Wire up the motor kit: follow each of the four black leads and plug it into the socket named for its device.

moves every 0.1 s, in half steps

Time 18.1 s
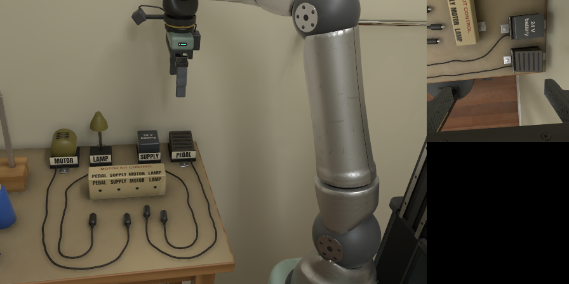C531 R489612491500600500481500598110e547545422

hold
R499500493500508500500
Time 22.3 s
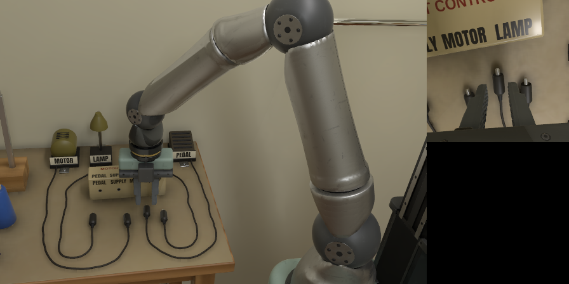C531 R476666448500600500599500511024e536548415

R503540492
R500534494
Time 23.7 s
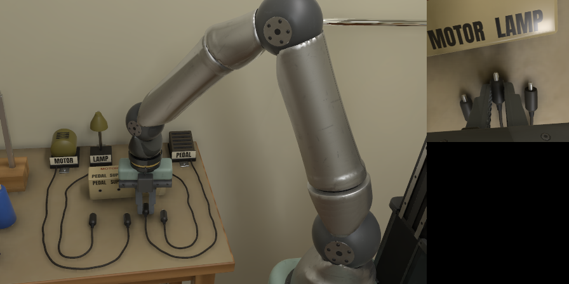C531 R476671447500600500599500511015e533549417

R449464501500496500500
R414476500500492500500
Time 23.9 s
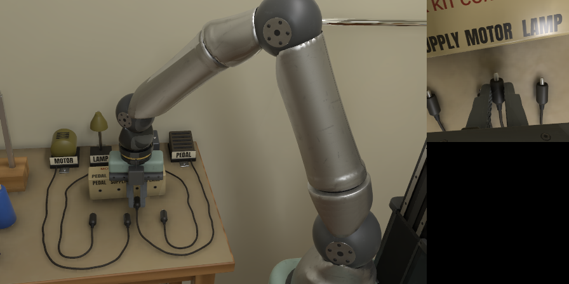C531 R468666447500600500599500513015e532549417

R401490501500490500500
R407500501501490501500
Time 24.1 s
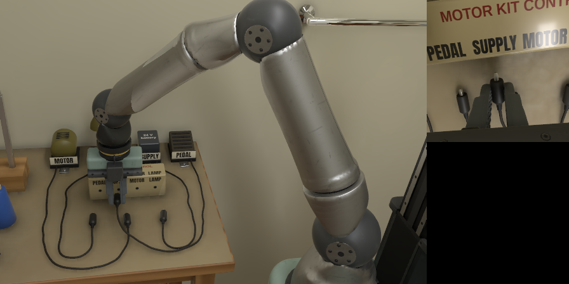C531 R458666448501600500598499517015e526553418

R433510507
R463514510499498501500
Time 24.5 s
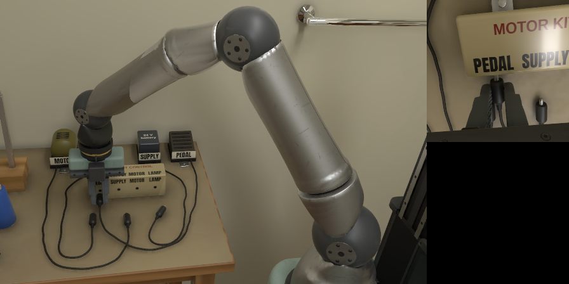C531 R450667449500600500598500520015e518557420

hold
hold
R501502504
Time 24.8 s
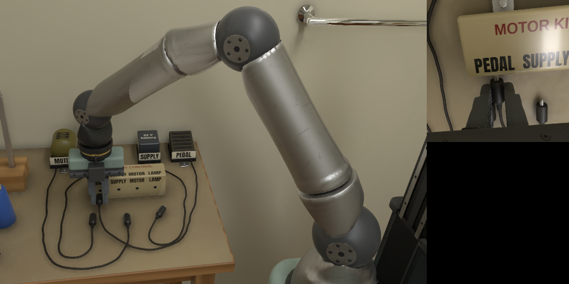C531 R450668449500600500598500520015e518557420

R502502509
R501500513
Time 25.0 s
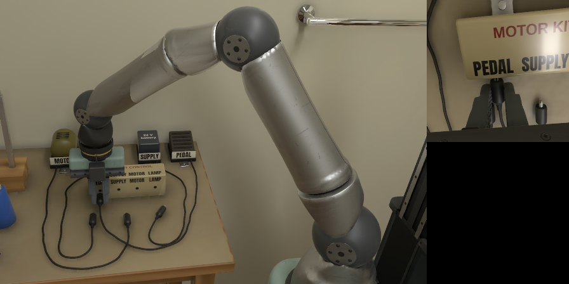C531 R450668450500600500598500520015e518558420

R499500514
R496500517
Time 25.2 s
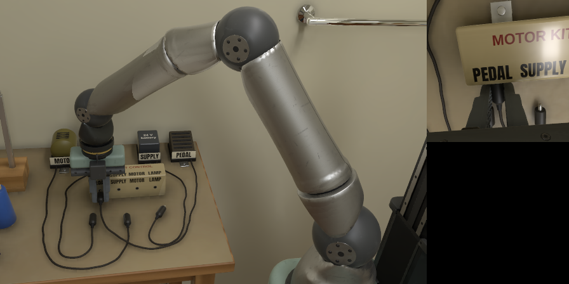C531 R450668451500600500598500520015e518558421

R496500520
R496502522
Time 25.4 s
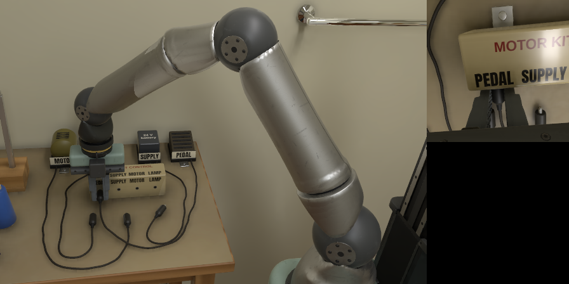C531 R450668453500600499598500520015e518559422

R496502525
R496502525
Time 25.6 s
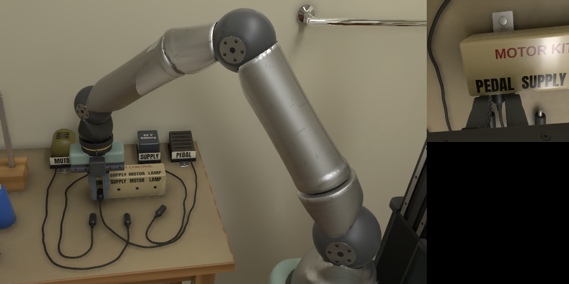C531 R449668454500600499598500520015e517559423

hold
R498502515
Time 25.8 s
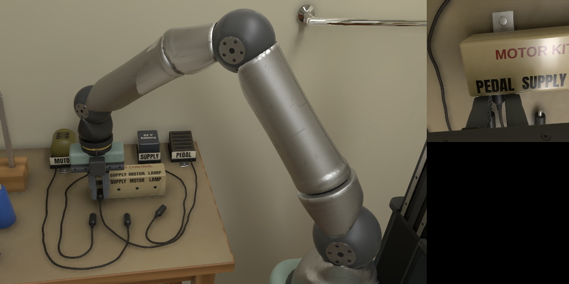C531 R449668454501600498598500520015e517559423

R500502506
R501502501
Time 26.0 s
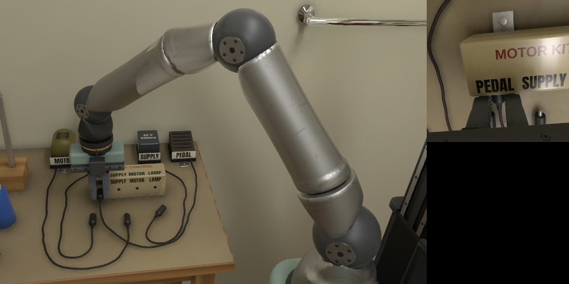C531 R449668454500600499598500520015e517559423

R501502499
hold
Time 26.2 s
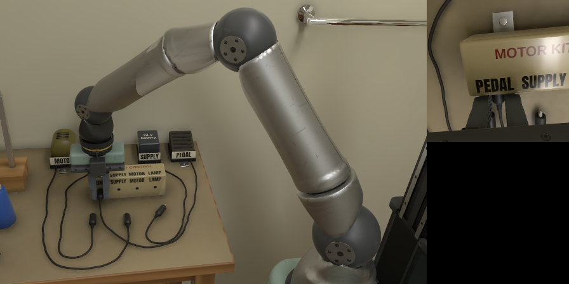C531 R449668454500600499598500520015e517559422

hold
R501500499501500499513
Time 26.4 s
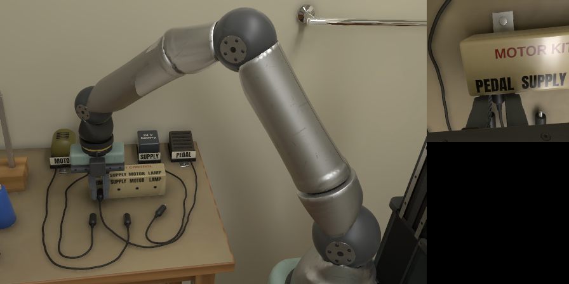C531 R449668454500600500598500520015e517559422

hold
R501500499
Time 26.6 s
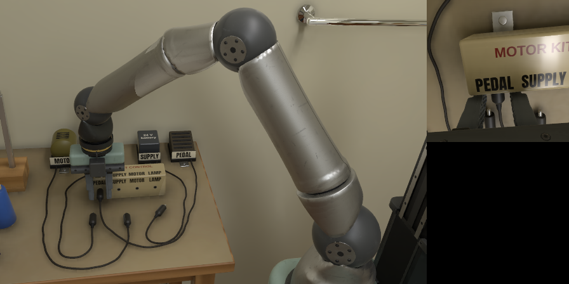C531 R449668454500600500598500520028e517559422

hold
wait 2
R500486500
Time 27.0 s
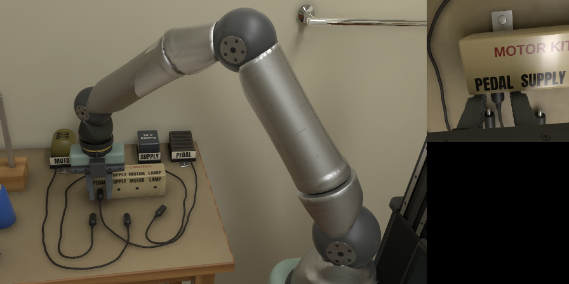C531 R450668454500600500598500520028e517559422

R504470496
R526466481
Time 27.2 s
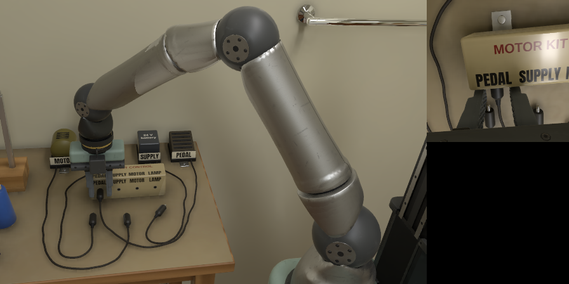C531 R450666453500600500598500520028e519557421

R553474466
R564488458500498500500
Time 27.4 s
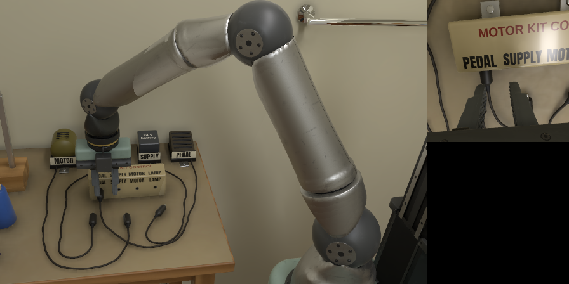C531 R455662450500600500598500520028e524553418

R560500459500496500503
R544508468
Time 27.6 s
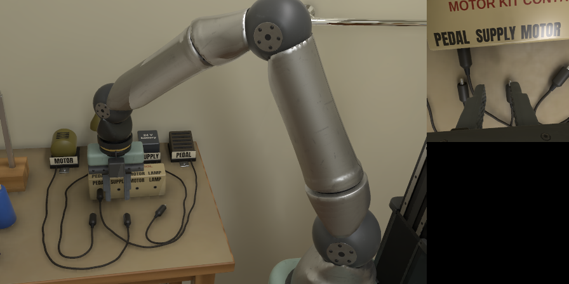C531 R462662445500600501598500521031e530550415

R528508480499498499500
R513506491499498499500
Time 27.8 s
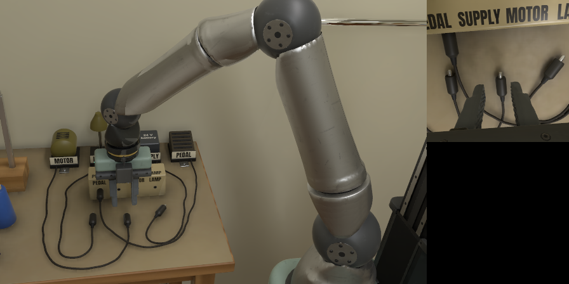C531 R465662443500600500598500522031e531549414

hold
hold
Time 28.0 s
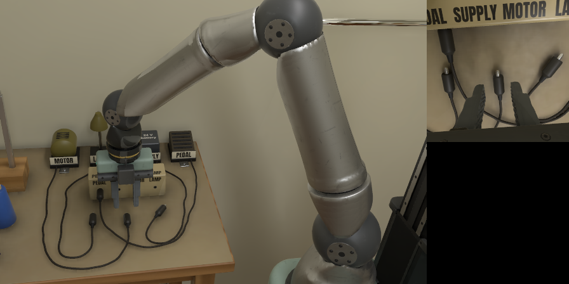C531 R466663442500600500597500522031e532549414

hold
R502512493
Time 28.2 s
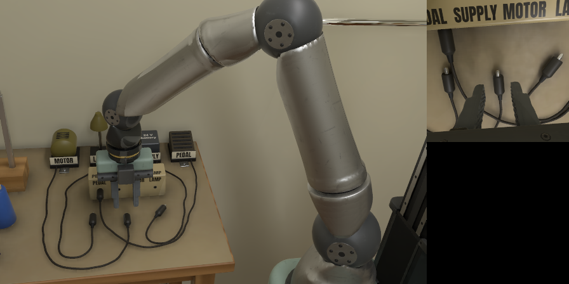C531 R466663442500600500597500522031e532549414

R503524486
R503536486
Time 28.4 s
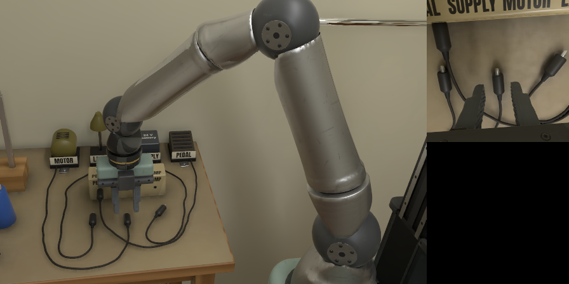C531 R466665441500600500597500522031e531549414

R503540492
R502534496
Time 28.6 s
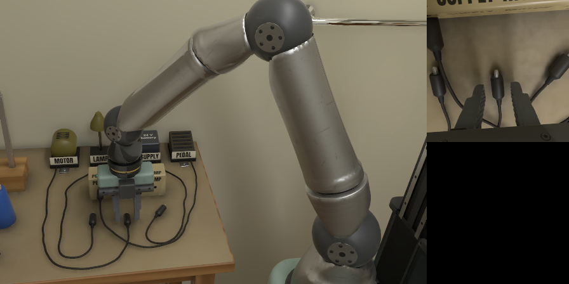C531 R467670440501600500597499522031e529550414

R499520499
R500510500
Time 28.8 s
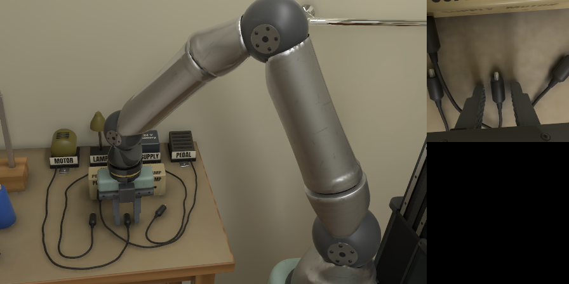C531 R467672439500600500597500522031e527551415

R500504500
hold
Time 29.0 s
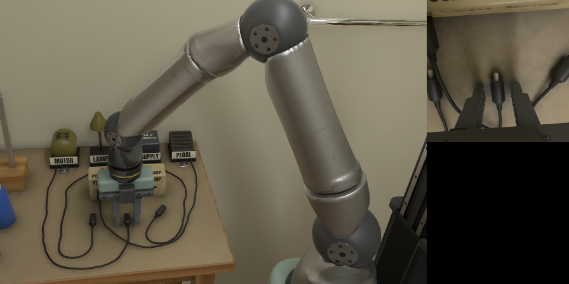C531 R467673439500600500597500522031e527551415

R500500500500500500470
hold
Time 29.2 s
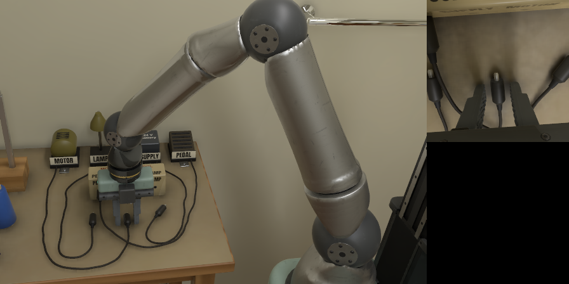C531 R467673439500600500597500522029e527551415

hold
hold
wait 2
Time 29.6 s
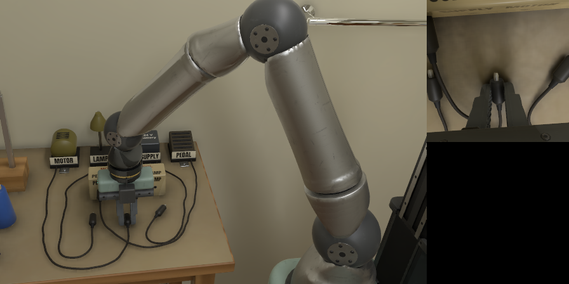C531 R467673439500600500597500522015e527551415

R500482506
R504466516500502500500
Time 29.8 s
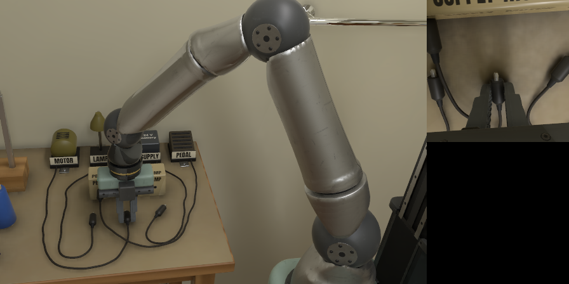C531 R467670440500600500598500522015e528551415

R515468543e525490515
R522484566500504500500
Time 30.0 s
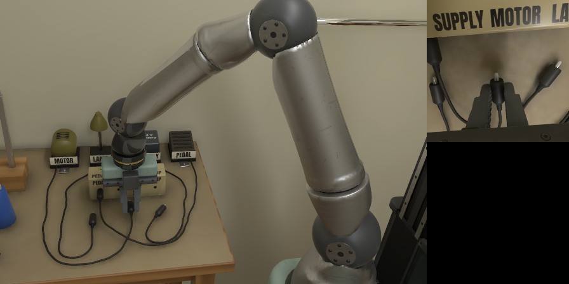C531 R469667446500600500598500521015e530550416

R519496559
R510506537
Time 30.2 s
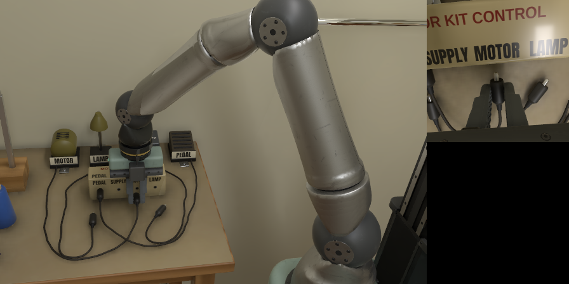C531 R470667452500600500598500520015e531550419

R502506520
hold
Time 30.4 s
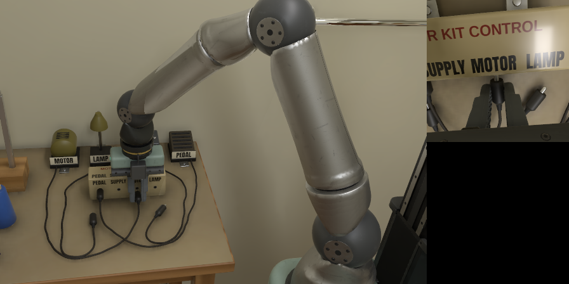C531 R471668453500600500598500520015e531550420

hold
hold
R501500501504500502500
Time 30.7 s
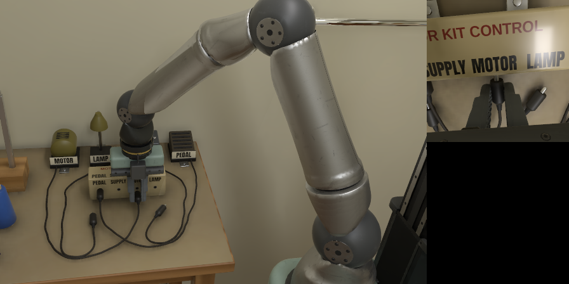C531 R471668453500600500598500520015e531550420

R501500504508500503500
R500500506507500502500
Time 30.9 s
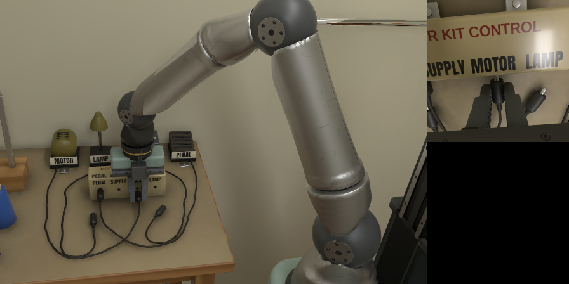C531 R471668454499600503598500520015e531550419

R500500508
R500500508
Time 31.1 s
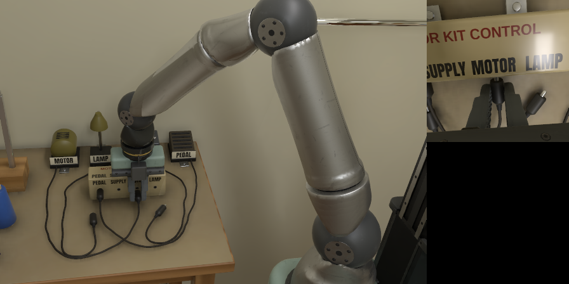C531 R471668455499600504598500520015e531550419

R498500510
R497500514
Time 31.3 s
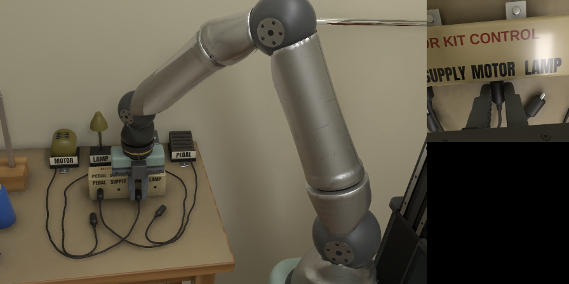C531 R471668455499600504598500520015e531550419

R498500518
R496500522
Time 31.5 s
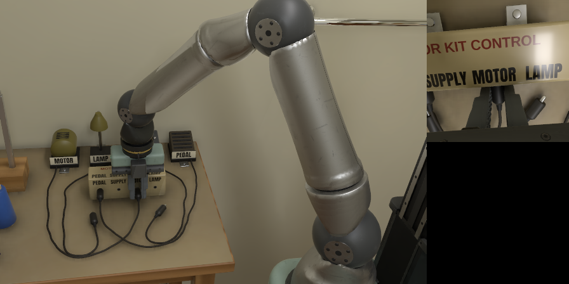C531 R470668457499600503598500520015e530551420

R495500527
R494500529
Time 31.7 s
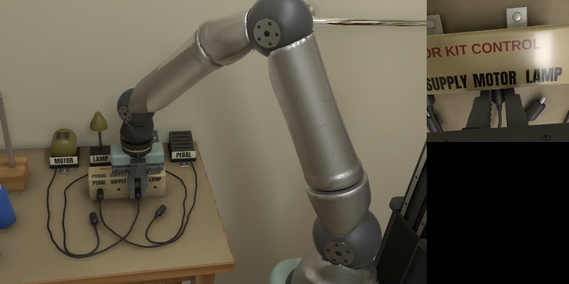C531 R470668457500600503598499520015e530551421

hold
R498500513
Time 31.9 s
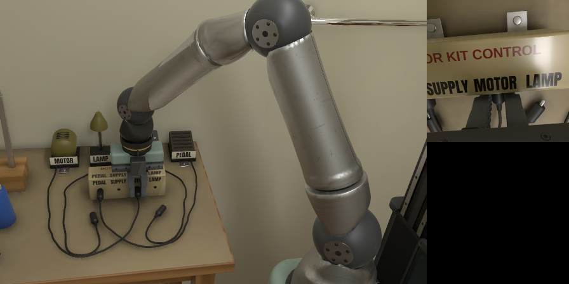C531 R470668458500600502598499521015e529551421

R500500506
R500500500
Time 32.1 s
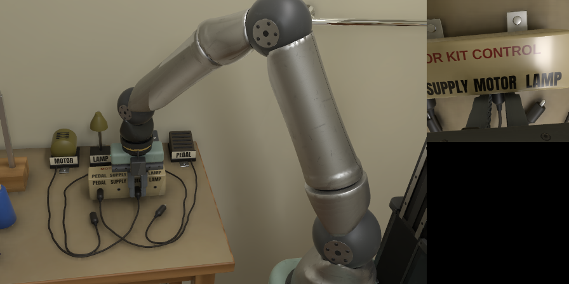C531 R470668458500600502598500520015e530551421

R501500499
R501500499
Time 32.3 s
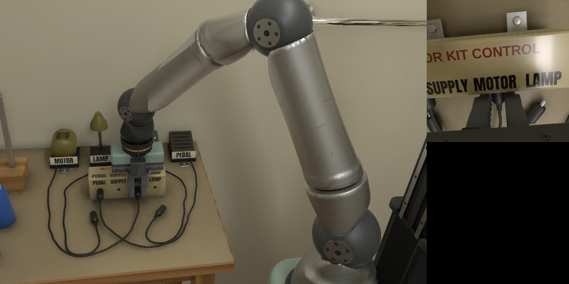C531 R470668458499600504598500520015e530551420

hold
hold
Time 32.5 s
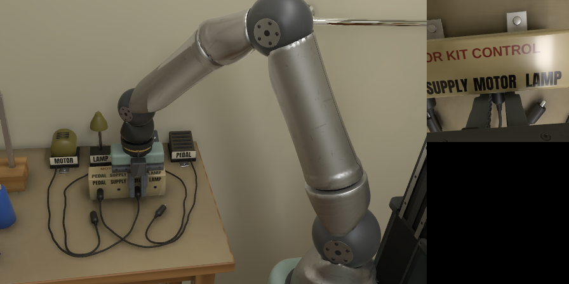C531 R470668458499600504598500520015e530551420

R501500499500500500513
hold
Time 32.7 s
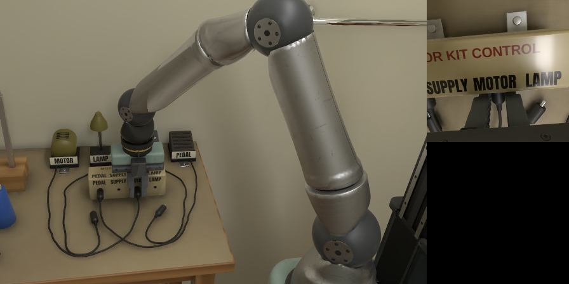C531 R470668458499600504598500520028e530551420

hold
hold
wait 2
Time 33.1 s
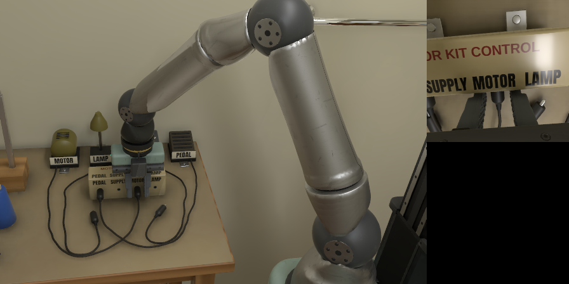C531 R470668458499600504598500520028e530551420

R500484500
R504470496
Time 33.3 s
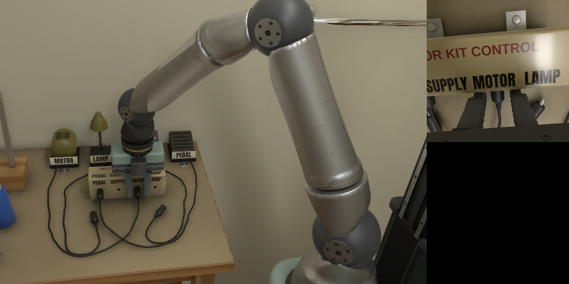C531 R470667458499600504598500520028e531550420

R526466481500502500500
R550472465499504499500
